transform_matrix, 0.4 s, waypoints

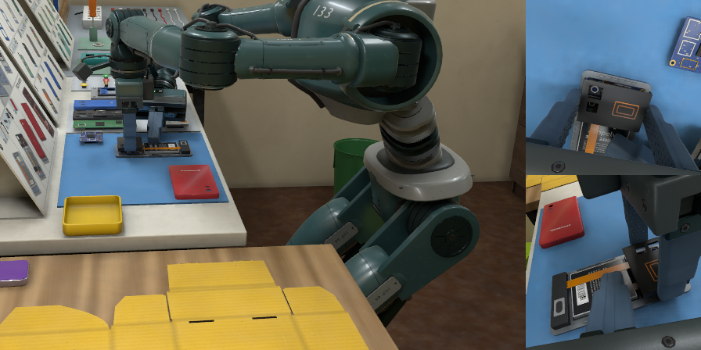R 417 -8 23, 15 89 -43, 99 -15 1, 0. L 462 9 26, -1 0 -100, 0 -100 0, 64. Base. Camera 507 1454 487, -19 -92 -34, -98 19 5
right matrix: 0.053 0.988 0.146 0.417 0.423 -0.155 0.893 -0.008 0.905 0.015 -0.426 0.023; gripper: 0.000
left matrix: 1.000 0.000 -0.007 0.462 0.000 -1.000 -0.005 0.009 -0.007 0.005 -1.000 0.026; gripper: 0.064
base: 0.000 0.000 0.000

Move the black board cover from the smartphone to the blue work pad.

right matrix: 0.069 0.989 0.134 0.416 0.453 -0.150 0.879 -0.010 0.889 0.000 -0.458 0.008
left matrix: 1.000 0.000 -0.006 0.463 0.000 -1.000 -0.005 0.010 -0.006 0.005 -1.000 0.041; gripper: 0.057
